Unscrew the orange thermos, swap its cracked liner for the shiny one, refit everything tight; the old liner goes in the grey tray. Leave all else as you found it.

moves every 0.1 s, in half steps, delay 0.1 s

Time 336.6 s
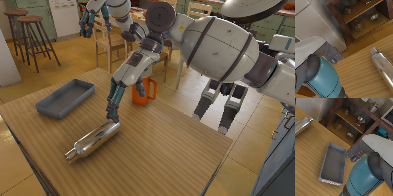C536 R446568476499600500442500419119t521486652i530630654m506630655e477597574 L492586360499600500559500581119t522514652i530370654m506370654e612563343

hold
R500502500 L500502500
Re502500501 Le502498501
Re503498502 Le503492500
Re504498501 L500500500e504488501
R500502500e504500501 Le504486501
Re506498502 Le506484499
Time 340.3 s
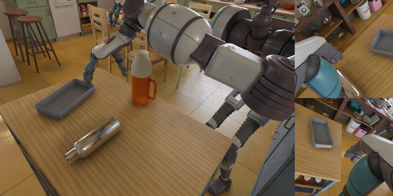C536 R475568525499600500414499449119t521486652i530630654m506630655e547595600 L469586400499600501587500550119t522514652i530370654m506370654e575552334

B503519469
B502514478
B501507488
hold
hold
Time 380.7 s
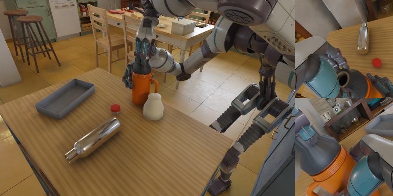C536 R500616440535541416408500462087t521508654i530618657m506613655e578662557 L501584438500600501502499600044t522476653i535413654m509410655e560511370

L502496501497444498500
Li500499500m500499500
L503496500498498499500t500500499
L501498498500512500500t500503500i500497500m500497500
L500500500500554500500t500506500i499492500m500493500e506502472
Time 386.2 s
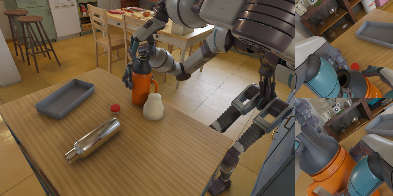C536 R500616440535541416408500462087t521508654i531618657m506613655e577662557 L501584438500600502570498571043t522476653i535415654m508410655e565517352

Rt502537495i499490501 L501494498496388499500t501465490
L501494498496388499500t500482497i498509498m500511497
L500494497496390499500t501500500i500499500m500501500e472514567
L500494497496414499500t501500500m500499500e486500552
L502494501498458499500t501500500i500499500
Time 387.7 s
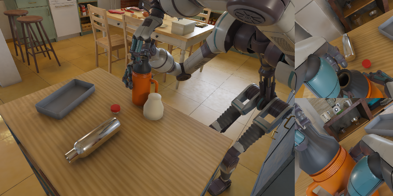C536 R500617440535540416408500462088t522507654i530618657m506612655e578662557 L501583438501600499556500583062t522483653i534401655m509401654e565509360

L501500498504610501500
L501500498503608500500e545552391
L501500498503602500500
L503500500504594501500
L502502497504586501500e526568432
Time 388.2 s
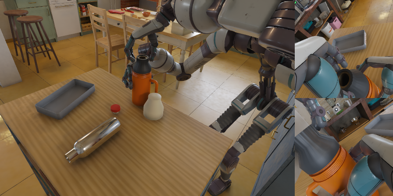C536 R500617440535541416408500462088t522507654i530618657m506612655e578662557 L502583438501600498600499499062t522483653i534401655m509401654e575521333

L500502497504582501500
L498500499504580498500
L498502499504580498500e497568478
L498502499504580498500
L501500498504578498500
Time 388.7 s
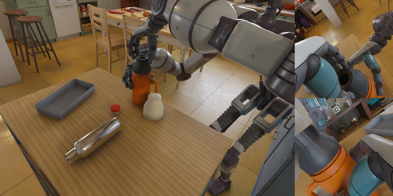C536 R500617440535541416408500462088t522507654i530618657m506612655e578662557 L502583438500600499571499430062t522483653i534401655m509401654e578537322

L501500498501580498500
L500502500501586498500e458558536
L500502503500590497500
L499500502500596497500
L502504501500602497500t500499500i500501500e438526583
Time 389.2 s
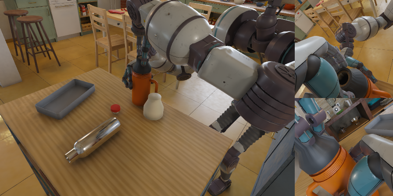C536 R500617440535541416408500462088t522507654i529618657m506612655e578661557 L502583437499600500503500400062t522483653i534401655m509401654e569554328

L499502502500606497500t500496500i500504500m500504500e442500591
L499500502497606498500t500495500i500505500m500505500
L500498503497578498500t500495500i500505500e457492580
L500500503497536498500t500496500i500505500m500505500
Lt500496500i500505500m500505500
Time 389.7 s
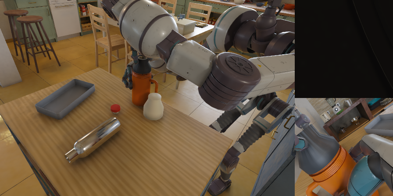C536 R500617440535541416408500462088t522507654i530618657m506612655e578662557 L502583438499600501424500434053t522479653i534406655m509405654e555557350

Li500505500m500505500
L501500498498498499500t499501500i500505500m501500500
L502500501498468499500t500492499i500504499m500504499
L500500500500424500500t501477496i499509498m500510497e540494427
Re499500502 L500500497500398503500t504464491i498514496m499516495
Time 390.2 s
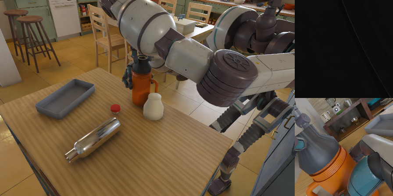C536 R500617440535540415408500462088t522507654i530618657m506612655e578662557 L502583438500600499433500426046t521477653i534412654m509409654e558556345

L501498496500390503500t504465490i498515496m499517494
L500500500502394501500t504464490i498518496m499520494e567470410
Re500500500 L497498500503400502500
L498498499503408502500e559442442
L500498497503416502500t503464489
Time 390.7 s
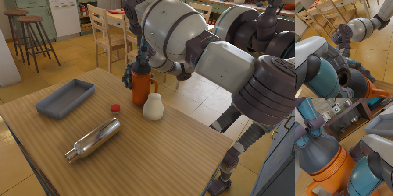C536 R500617440535541416408500462088t522507654i529618657m506612655e578662557 L502583438501600498513498401043t522475653i534412654m509410654e570549327

L497498498502422504500e541424478
L497498500500424503500
L500498500500424503500
L500498500499424504500
L498498499498422503500e492464527
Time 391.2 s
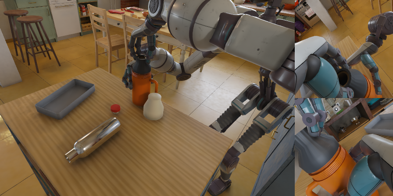C536 R500617440535541416408500462088t523507654i530618657m506612655e578662557 L502583438501600500580499440043t522474653i534412655m509409655e580526324

L497498500499416502500e467512530
L496498502499412502500e456510545
L497498500499404502500
Rt500538495m500486498 L500498503497398500500e457446590
L499498504496394502500
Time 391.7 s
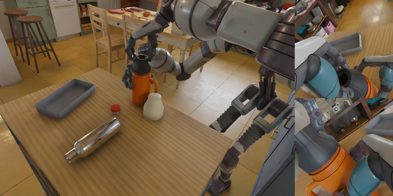C536 R500617439535541416408500462088t523507654i530618657m506612655e577662557 L502583438501600502598499518043t522474653i534412655m509409655e571523337

L499498504494392501500e453456610
L499498502496390499500e465438619
L500496500496390499500e474436621
L501496498496390499500e477454613
L500496500497390498500
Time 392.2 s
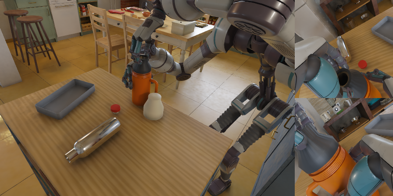C536 R500616440535541416408500462088t522507654i530618657m506612655e577662557 L501583438500600502547498588043t522474653i534412655m509409655e564512360

L500496500497390498500e472506577
L501496498497396498500e481498568
L503490500497430498500e495486546
L503488502e500490523
L502492501e503492510
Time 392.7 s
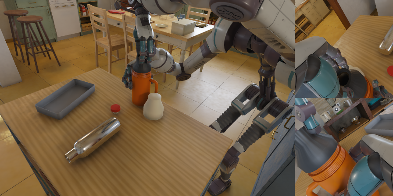C536 R500617440535541416408500462088t522507654i530618657m506612655e578662557 L501582437499600500460500592043t522474653i534412655m509409655e559510378

L500498500501500498500
hold
Lt504464489
L500498500
L500486500500502500500
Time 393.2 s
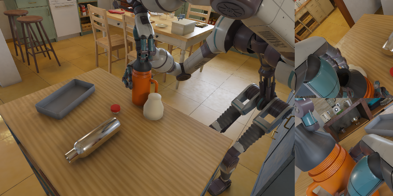C536 R500617440535541416408500462088t522507654i530618657m506612655e578662557 L501581438500600500458500591043t522474653i534412655m509409655e559509379

L500470500500506500500e515474504
L501446498500524500500e524456505
L501426498500544500500e532452491
L502420487500558500500e538454469
L504430471500568500500e545458444
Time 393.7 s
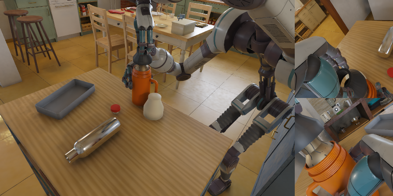C536 R500617440535540415408500462088t521507654i529618657m506612655e578662557 L501569437500600500480500598043t522474653i534412655m509409655e566499377

L504458438500576500500e552474404
L506488409500580500500e560494367
L506510392502582501500e567516345
L506520389502582501500e574534338
L507540395502578501500e575554344
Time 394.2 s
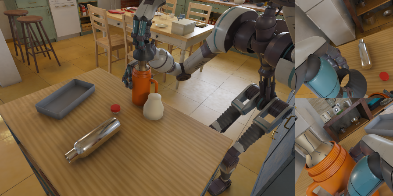C536 R500617440535540415408500462088t521507654i529618657m506612655e578662557 L502562420500600500543500590043t522474653i534412655m509409655e578497352

L506560402502576501500e576572352
L506580412501570498500e573584367
L506592419503564500500e569590384
L504596425503560500500e567594398
L504596428503556500500e567592410
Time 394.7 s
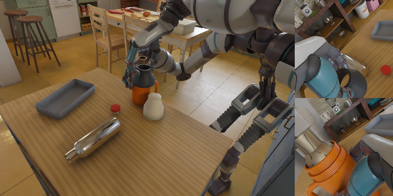C536 R500617440535540415408500462088t521507654i529618657m506612655e578662557 L503578396501600499590500543043t522474653i534412655m509409655e597515316

L505600436503550500500e560588427
L506604449503540500500e548582443
L504604465503528500500e528572463
Rt503538496i500491502 L501604478502518501500e512564477
L500602490502508501500e500556487
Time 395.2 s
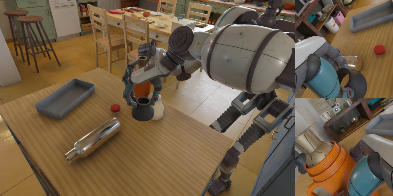C536 R500616440535541416408500462088t521507654i529618657m506612655e578662557 L505603381500600499600500503043t522474653i534412655m509409655e609536299

L500598497e493548492
L501586498e490542497
L501568498
L502544501
L502526501
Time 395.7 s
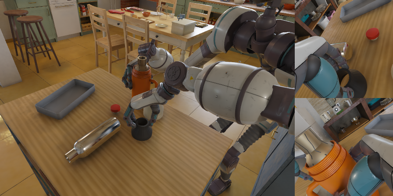C536 R500617440535541416408500462087t522508654i529618657m506613655e578662557 L504626380500600500600500499043t522474653i534412655m509409655e608548297

L500508500
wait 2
Lt502480496i498510498m500511497
L500500500t500498500i500501500m500501500
Lt500501500i500499500m500499500
hold
Lt500500499i500499500m500499500
L500496500i500499500m500499500
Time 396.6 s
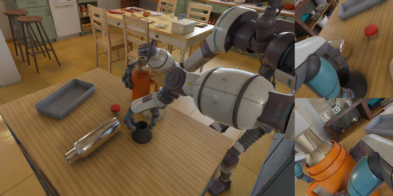C536 R500617440535541416408500462087t522508654i529618657m506613655e578662557 L504630380500600500600500500048t522477653i534410655m509408655e608551297

L500476500t500503500i500496500m500496500
L500450500t500507500i500491499m500492499e506472502
L500422500t499510500i500489499m500490499e510456503
L500402503t499506500i500493500m500494500e511448506
L500394507500498500500m500499500e508444509
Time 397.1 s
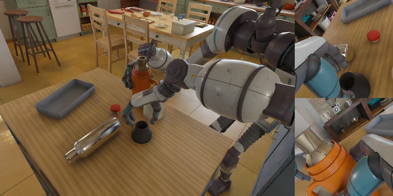C536 R500617440535540416408500462087t522508654i529618657m506613655e578662557 L504620380500600500600500499062t522483653i534402654m509400654e609545297

L498394516500496500500t500495500i499502500e502440514
L496396535501490498500i499505500m500505500
L496400552501486498500m500505500
L494410571498482499500t500497500i500501500m500502500e457432548
L495416584498478499500t501486499i500506500m500505499e446426562
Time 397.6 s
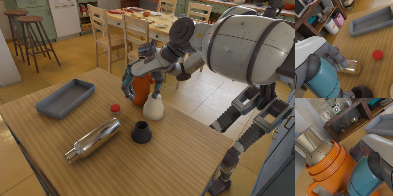C536 R500617440535541416408500462087t522508654i529618657m506613655e578662557 L504590388500600501600500508058t522481653i533403654m509403654e605527304

L496422592500476500500t500499500i500501500m500501500e442428571
L496428595500476500500t500492499i500506499m500506499e441432578
L496442599499476502500t499507501i500498500m500499501e437438588
L494458608498478499500e432444597
L492480614498480499500e430454603
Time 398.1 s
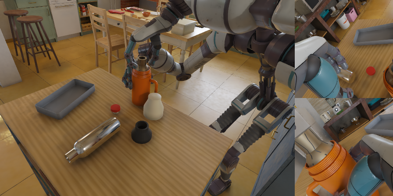C536 R500617440535541416408500462087t522508654i529618657m506613655e578662557 L503573410500600500596500527047t522474653i533407654m509407654e592512321

L492496614500484500500e433466602
L495504596499488502500e445478586
L496502572499490502500e455498564
L500502537e472510531
L500502510
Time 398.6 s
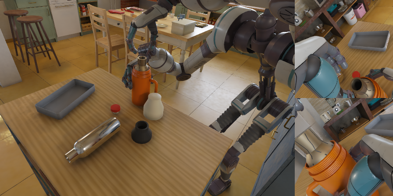C536 R500617440535540415408500462087t522508654i529618657m506613655e578662557 L502571438500600500591500542055t521480654i533404654m509404655e575506346

hold
hold
L502524501
L502550501
L500562500
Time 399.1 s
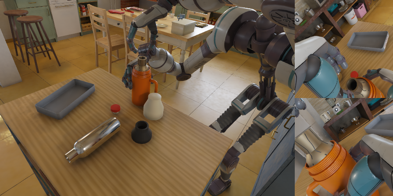C536 R500617440535541416408500462087t522508654i529618657m506613655e578662557 L502573438500600500591500542056t521480654i533404654m509404655e575506345

L498556499t500497500i500501500m500502500e488522496
L502544501t500493500i500505500m500506500e490516500
L502530501e493512500
L500516500t500495500i500505500m500506500e496506502
Lt500495500i500505500m500506500
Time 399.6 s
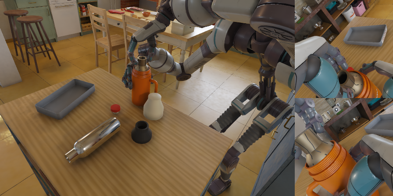C536 R500617440535541416408500462087t522508654i529618657m506613655e578662557 L502586438500600500591500542045t521474654i533409654m509409655e571512345

Lt500495500m500506500
Lt500495500i500505500m500506500
Lt500495499i500505500m500506499
Lt500500499m500501499
Lt500498499i501500500m500502499
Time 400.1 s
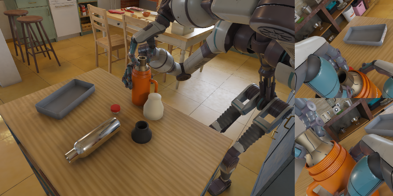C536 R500617440535541416408500462087t522508654i529618657m506613655e578662557 L502587438500600500591500542034t521470654i533415655m509416655e571512345

Lt501484497i499505499m500507498
Lt503470492i499511497m500513496
Lt504463487i498517495m499518493
Lt503465488
Li497518495m499519493
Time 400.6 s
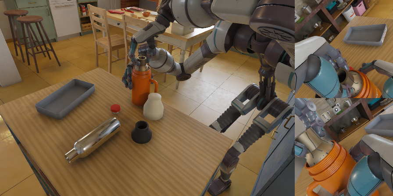C536 R500617440535540416408500462087t522508654i529618657m506613655e578662557 L502587438500600500591500542029t523466653i534416655m508417655e571512345

Lt501472491i498515496m500516494
Lt501476493i498513497m500514495
Rt501528498i500492501m500488499 L500496500
Rt500509500i500498501m500496500 L500484500
Rt500499500i500501500m500501500 L501468498
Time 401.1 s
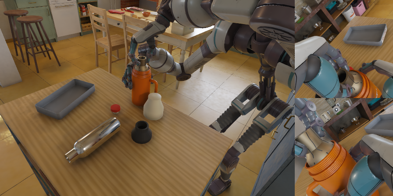C536 R500617440535541416408500462088t522508654i529619657m506613655e578662557 L502586438500600500591500542030t522467653i534416655m508417655e571512345

L503452500
Rm500501500 L503438500t501473492i498513496
Rt501500500i500501500m500501500 L501434498t501470490i498515495m500516494e519470502
Rt500498500m500503500 L501434498t502467488i498517495m500518493e520466503
Rt500493500i500503499m500507500 L501434498t502465488
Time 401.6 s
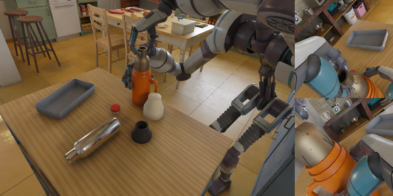C536 R500617440535541416408500462092t522505654i529620656m506615655e578662557 L502574438500600500591500541030t522467653i534416654m508417655e574507345

R500496500t500488500i500507498 L501436498i497517495e507492498
R499478502496500499500t500492500i501510497 L501448498e495514494
R498456503490500497500i501511497 L500462500e494514495
R496432505485500494500i500505498m500500499 L500480500e498504499
R498414503482500491500t500499499i500498500 Le500498500
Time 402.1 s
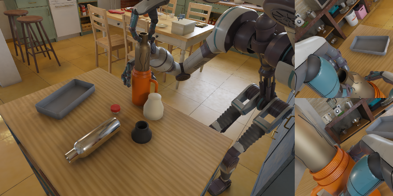C536 R500610440535536414408500462111t522495654i530630654m506622655e575662555 L502559438500600500591500542029t522467653i534417654m509417655e576506344

R499404502477500490500t500502499i500493501m500496499
R498406499477500490500t500503499i500491501m500495500
R500422497479500492500t500505500i500493501m500494501
R500442497485500494500t500506500i500494500m500494500
R501470498491500496500t500507500i500495500m500495500
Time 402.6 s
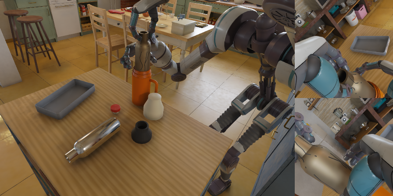C536 R500588440537518409408500462100t522498653i530621655m506617654e568661551 L502559438500600500591500542029t522467653i534417654m509417655e576506344

Rt500506500i500496500m500495500
Rt500506500i500495500m500495500
R500500500t500506500i500495500m500495500
Rt500505500i500495500m500495500
Rt500505500i500495500m500495500
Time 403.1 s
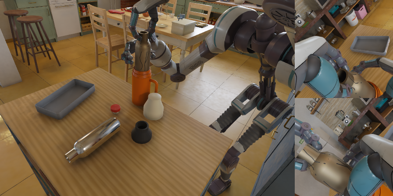C536 R500584440538514408408500462083t522507653i530612655m506609654e567661549 L502559438500600500591500542029t522467653i534417654m509417655e576506344

Rt500505500i500495500m500495500 L500498500
Rt500505500i500495500m500495500
Rt500505500i500495500m500495500
Ri500495500m500495500
Rt500499500i500495500m500495500
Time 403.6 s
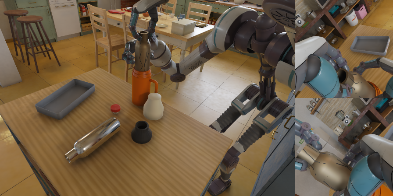C536 R500584440538514408408500462068t522514653i530605655m506601654e566661549 L502558438500600500591500542029t522467653i534417654m509417655e576506344

Ri500495500m500501500
Ri500495500m500501500
Ri500495500 Lt501465488
Rt500506500i500497500m500498500
Rt501521498i500488498m500493498
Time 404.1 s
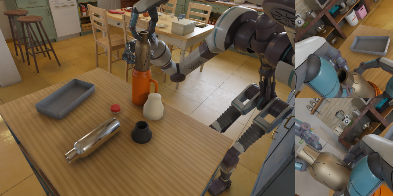C536 R500584440538514408408500462065t522513653i530598655m506600655e566661549 L502558438500600500591500542029t522467653i534417654m509417655e576506344

Rt502534495i500480497m500489498
Rt502537493i500476496m500488498
Rt502538492i500475495m500486497
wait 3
Lt501473492i498513496m500514495
L500498500t500491498i499504499m500505499
Lt500501500i500499500m500499500
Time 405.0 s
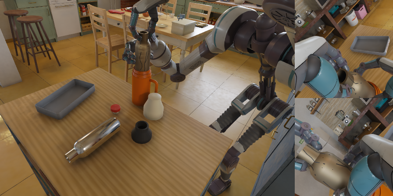C536 R500584440538514408408500462061t522517653i530597654m506598654e566661549 L502558438500600500591500541031t521468653i534416654m509417655e576506344

hold
Li500499500
L500494500t500500499i500499500m500499500
L500470500t500502500i500497500m500497500
L505446496t500506500i500493500m500493500
L531440478500508500500t500510500i500491500m500491499e535478474
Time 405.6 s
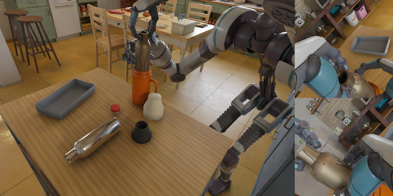C536 R500584440538514408408500462061t521517653i530597654m506598654e567661549 L502554438500600500591500541037t521471653i534413655m509413655e577504345

L561450458501516498500i500492500m500492499e556486442
L584466438501522498500t500505500i500496500e569502414
L597482428501524498500i500499500e576518402
L600492427500526500500e584526398
L598496429501528498500e589534402
